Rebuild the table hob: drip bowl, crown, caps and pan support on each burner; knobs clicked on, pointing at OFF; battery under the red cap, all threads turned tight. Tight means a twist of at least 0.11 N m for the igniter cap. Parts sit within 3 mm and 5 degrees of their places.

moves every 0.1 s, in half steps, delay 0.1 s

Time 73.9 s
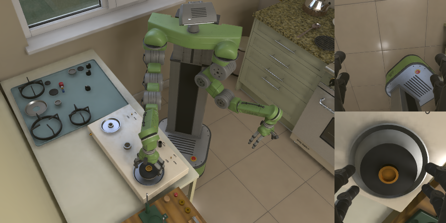C548 R484828449499600499593501464102t518441646i518559647m482559647r482441647e486788524 L652873524500600500411500454126t518574647i518426647m482426647r482574647e595832571

R499468504
hold
hold
hold
B498498502
B493493508
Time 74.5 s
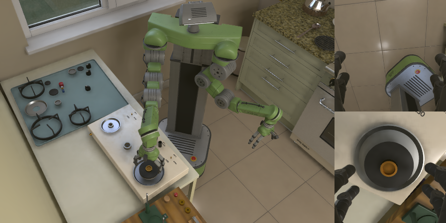C548 R484823449499600499593501464102t518441646i518559647m482559647r482441647e486782523 L652873524500600500411500454126t518574647i518426647m482426647r482574647e595832571

R497498506 B485486516
B476478524
B468470531
B463463538
B458458543
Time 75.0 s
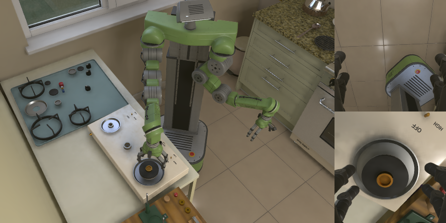C548 R489823456499600499596501471101t518441646i518559647m482559647r482441647e486782531 L651873543500600501414500448126t518574647i518426647m482426647r482574647e591832586

B455455547
B453454548
B453453550
B453453549
B455455547
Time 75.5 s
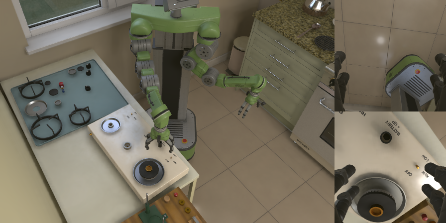C548 R498823478499600499599501487101t518441646i518559647m482559647r482441647e482782551 L643873591500600500424500434126t518574647i518426647m482426647r482574647e576832623

B459459543
B464463538
B469470532
B476477524
B484485516
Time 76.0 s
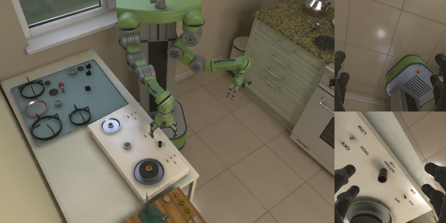C548 R502822498499600499600501503101t518441646i518559647m482559647r482441647e476782568 L628873632500600500435500424126t518574647i518426647m482426647r482574647e558832653

B492493508
hold
hold
hold
hold
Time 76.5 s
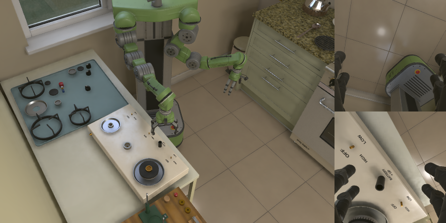C548 R503823502499600499600501506101t518441646i518559647m482559647r482441647e475782571 L626873640500600500438500422126t518574647i518426647m482426647r482574647e554832659

hold
hold
hold
hold
hold
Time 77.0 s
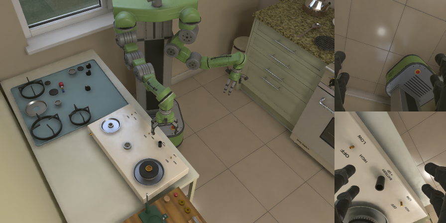C548 R503823502499600499600501506101t518441646i518559647m482559647r482441647e475782571 L625873640500600500438500422126t518574647i518426647m482426647r482574647e554832659

hold
R459500510500502500500t500496500i500504500m500504500r500496500e477508509
R418504516500504500500t500490500i500510500m500510500r500490500e454516521
R393506521501504498500t500489501i500515500m500515500r500485500e441520525 Le500500500
R386506521500506500500t500487498i500516497m500516497r500484497e439518526 Le501504498
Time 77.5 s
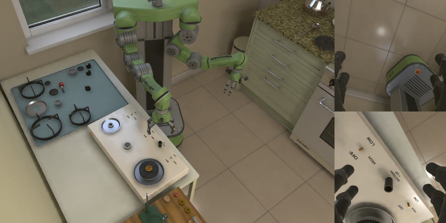C548 R495823504499600498600501504110t518437647i518563647m482563647r482437647e470784574 L626873640500600500438500422126t518574647i518426647m482426647r482574647e554831659

R386506521502506501500t500489497
R389506520502506501500
R386506521502506501500
R386506521502506501500
R386506521502506501500
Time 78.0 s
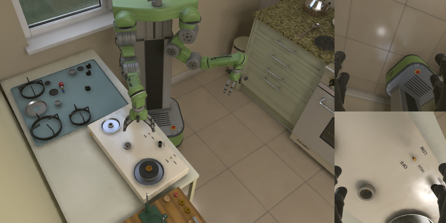C548 R466825508500600498600500499126t518421644i518578644m482578644r482421644e454789581 L625873640500600500438500422126t518574647i518426647m482426647r482574647e554832659

R386506521502506501500
R388506522502508501500
R388506522500508500500
R388506522500506500500
R388506522502506501500
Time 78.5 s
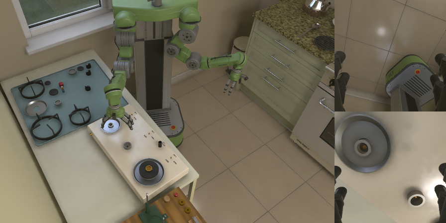C548 R436826514500600499600500493126t518421644i518579644m482579644r482421644e440791587 L625873640500600500438500422126t518574647i518426647m482426647r482574647e554832659

R390506526502508501500
R392506530500508500500
R395504537500508500500
R395504539502508501500
R396504545502506501500
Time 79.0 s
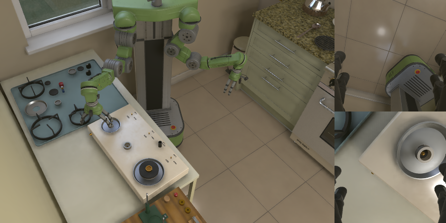C548 R407828521500600499599499486126t518421644i518579644m482579644r482421644e427792591 L625873640500600500438500422126t518574647i518426647m482426647r482574647e554832659

R398506549499506502500e456514518
R400506550499508502500e458514519
R400506550502508501500e456506518
R400502550502508501500
R399506552500506500500
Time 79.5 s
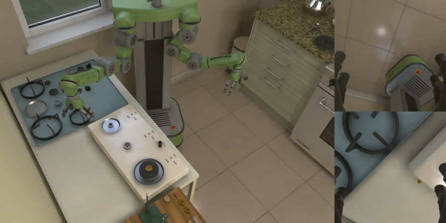C548 R379830533500600499598500480126t518421644i518579644m482579644r482421644e415793596 L625873640500600500438500422126t518574647i518426647m482426647r482574647e554832659

R402506551500506500500
R402504551501508503500
R402504551501508503500
R400504550499506502500
R399504552500506500500
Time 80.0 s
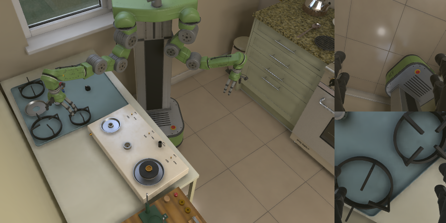C548 R352832546500600500596500474126t518421644i518579644m482579644r482421644e402793600 L625873640500600500438500422126t518574647i518426647m482426647r482574647e554832659

R399504552500506500500
R400504550499506502500
R402504551501506503500
R402504551501506503500
R403502549498506503500
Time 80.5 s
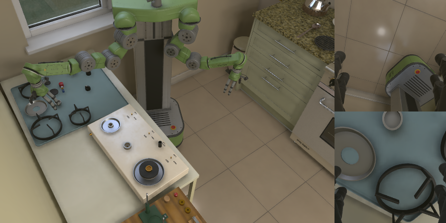C548 R325834560501600500595499468126t518421644i518579644m482579644r482421644e385790603 L625873640500600500438500422126t518574647i518426647m482426647r482574647e554832659

R412502544498506503500
R426502537
R459500520
hold
hold
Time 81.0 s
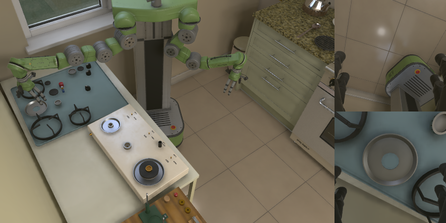C548 R305835570501600500594499465126t518421644i518579644m482579644r482421644e371782607 L625873640500600500438500422126t518574647i518426647m482426647r482574647e554832659

R503496499
hold
hold
R503498502
hold
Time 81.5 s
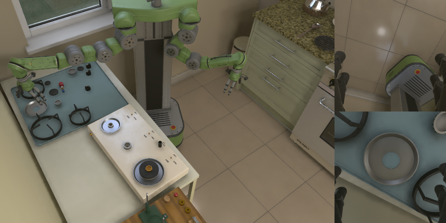C548 R304835570500600500594500465126t518421644i518579644m482579644r482421644e372783607 L625873640500600500438500422126t518574647i518426647m482426647r482574647e554832659

hold
R503496502
hold
hold
R503530502
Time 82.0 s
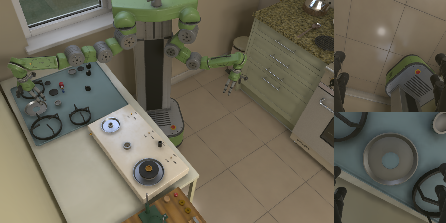C548 R305835570500600500594500465126t518421644i518579644m482579644r482421644e372783607 L625873640500600500438500422126t518574647i518426647m482426647r482574647e554832659

R503564502
R503582502
R502576501
R503562502
R503542502500500500500
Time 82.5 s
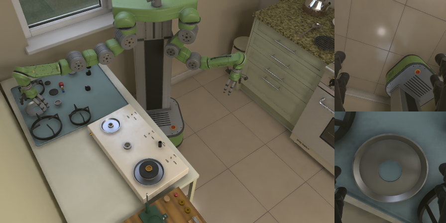C548 R305852570500600500594500465126t518421644i518579644m482579644r482421644e372793607 L625873640500600500438501422126t518574647i518426647m482426647r482574647e554832659

R501520503
hold
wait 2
Rt500504502i500498501m500497501r500503501
Rt500510503i500492503m500492503r500508503
Rt500513503i500489503m500489503r500511503
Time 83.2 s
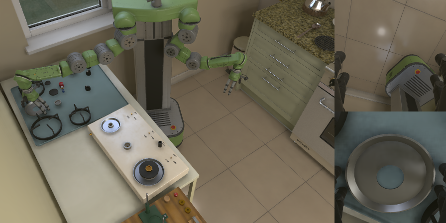C548 R305856570500600500594500465126t518423645i518578644m482577644r482422644e372796607 L625873640500600500438500422126t518574647i518426647m482426647r482574647e554832659

R503498502t500509501i500490502r500509502
Rt500501500m500499501r500506501
Rt500494500i500495502m500494502
Rt500501502i500486504m500484504r500513504
Rt500509503i500476505m500475505r500524505
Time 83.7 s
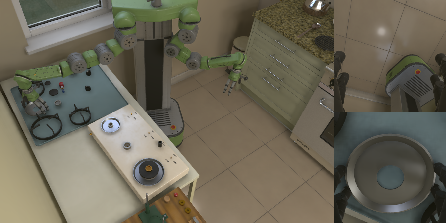C548 R305856570500600500594500465126t518427646i518569647m482570647r482430646e373797607 L625873640500600500438500422126t518574647i518426647m482426647r482574647e554832659

Rt500513503i500474504m500474504r500528505
Ri500476504r500529505
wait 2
R502478501r500528505
R502454501
R504426501e501458498 Le500502500
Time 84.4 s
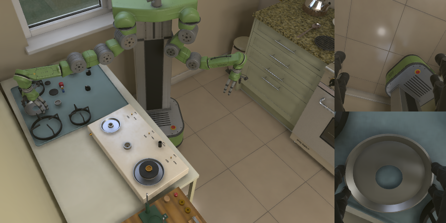C548 R305853569500600500594500465122t519428647i518566648m482567647r482430646e373796607 L625873640500600500438501422126t518574647i518426647m482426647r482574647e554832659

R514412497
R536416483
R559436470
R580462458
R593484453
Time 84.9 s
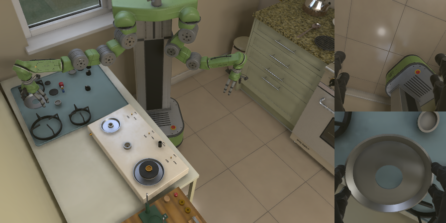C548 R314834565499600500594500465122t519428647i518566648m482567647r482430646e377788605 L625873640500600500438500422126t518574647i518426647m482426647r482574647e554833659

R599494452
R598494449
R598494449
R598496449
R600496450
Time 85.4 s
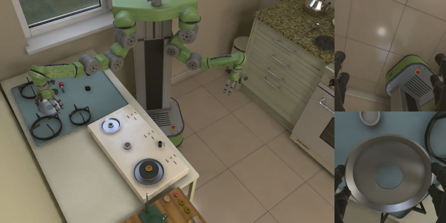C548 R339833551499600500594501465122t519428647i518566648m482567647r482430646e392794601 L625873640500600500438501422126t518574647i518426647m482426647r482574647e554833659

R600496450
R597494451
R597494451
R597494451
R596494449e545494480 Le500502500
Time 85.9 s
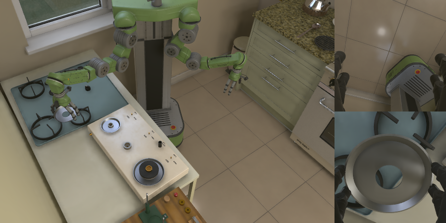C548 R365832537500600500594500465122t519428647i518566648m482567647r482430646e406796597 L625873640500600500438501422126t518574647i518426647m482426647r482574647e554833659

R596494449
R596494452
R597494451
R596494449
R596494449
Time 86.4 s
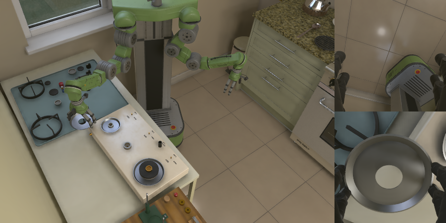C548 R391831523500600500594500465122t519428647i518566648m482567647r482430646e418795590 L625873640500600500438500422126t518574647i518426647m482426647r482574647e554833659

R596494452
R596496452i500478504
R595498451
R596498449
R596498449
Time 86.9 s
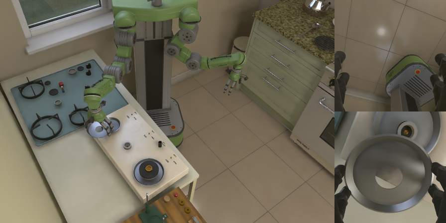C548 R417830509500600501594500465122t519428647i518566648m482567647r482430646e429795581 L625873640500600500438500422126t518574647i518426647m482426647r482574647e554833659

R595498451
R596498452
R596498452 Le498492499
R593498453
R580504458
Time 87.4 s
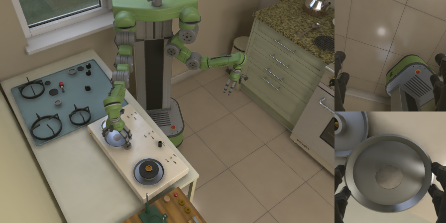C548 R443831496500600501594501465122t519428647i518566648m482567647r482430646e442794569 L625873640500600500438500422126t518574647i518426647m482426647r482574647e554832659

R564510467
R535508481
R511502495
hold
hold
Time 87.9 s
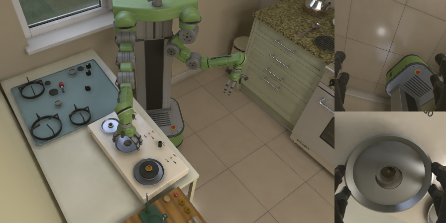C548 R454832489500600501594500465122t519428647i518566648m482567647r482430646e449790564 L625873640500600500438500422126t518574647i518426647m482426647r482574647e554832659

R496498502498500499500
hold
R496508502
R494518501t500513504m500477504r500529505
R496520502
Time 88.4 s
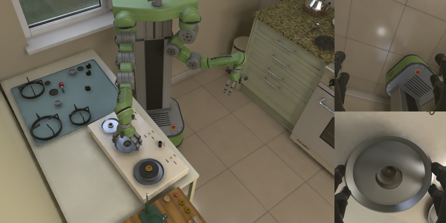C548 R454834489500600500594500465122t519428647i518566648m482567647r482430646e449791564 L625873640500600500438500422126t518574647i518426647m482426647r482574647e554832659

R498514503
R499514504
R501516503
R501514503
R498510503
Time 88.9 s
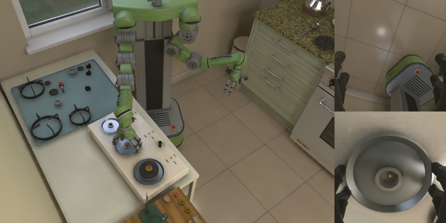C548 R454839489501600500594499465122t519429647i518567648m482567647r482430646e449795564 L625873640500600500438500422126t518574647i518426647m482426647r482574647e554832659

R498506503
hold
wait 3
R498500503
R497500505
hold
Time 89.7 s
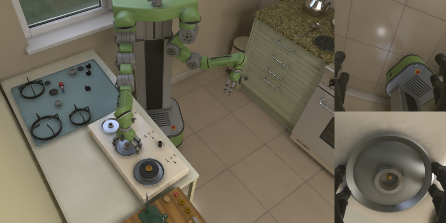C548 R454840489501600500594499465122t519429647i518567648m482567647r482430646e448795564 L625873640500600500438500422126t518574647i518426647m482426647r482574647e554832659

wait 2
Rt500506502i500489503m500488503r500514504
Rt500499500i500500501m500500501r500500501
Ri500501500m500501500r500499500
Rt500499500i500501500m500501500r500499500
Rt500498500i500501500m500501500r500499500
Rt500498499i500502500m500502500r500498500
Rt500493497i500509497m500508497r500494498
Rt500494496i500510496
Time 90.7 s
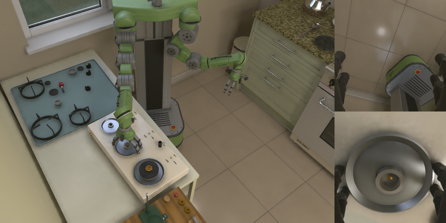C548 R453840489501600500594499465126t519425646i518571647m482572647r482426646e448796564 L625873640500600500438500422126t518574647i518426647m482426647r482574647e554832659

Rt500497498i500509496r500496498
Ri500503498
Rt500501501
hold
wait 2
R499492502
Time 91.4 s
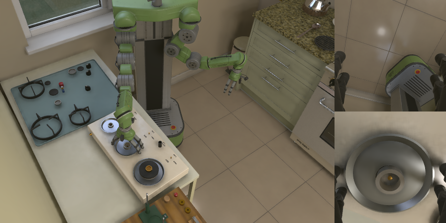C548 R453840489500600500594499465126t519421644i518579643m482578644r482421644e448796564 L625873640500600500438500422126t518574647i518426647m482426647r482574647e554832659

R499478502
R499466504
R499458504
R499464504
R498480503
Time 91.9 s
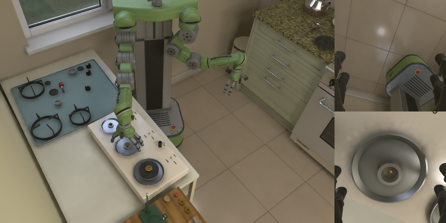C548 R453833489500600500594499465126t519421644i518579643m482578644r482421644e448792564 L625873640500600500438500422126t518574647i518426647m482426647r482574647e554832659

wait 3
Ri500499501
Rt500502501m500499501r500501501
Rt500504501i500497502m500498501r500503502
Rt500504502i500496502m500496502r500505502
Rt500503502i500496502r500504502
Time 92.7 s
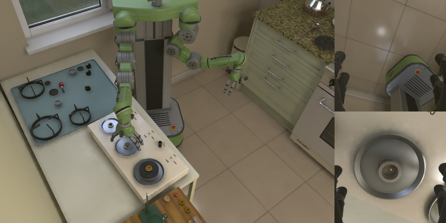C548 R453832489501600500594499465126t519423645i518578644m482578645r482422645e448790564 L625873640500600500438500422126t518574647i518426647m482426647r482574647e554832659

hold
hold
hold
hold
R466494525501504498500t500506499i500494500m500493500r500506500
R431490547501506498500t500512499i500488500m500488500r500512500
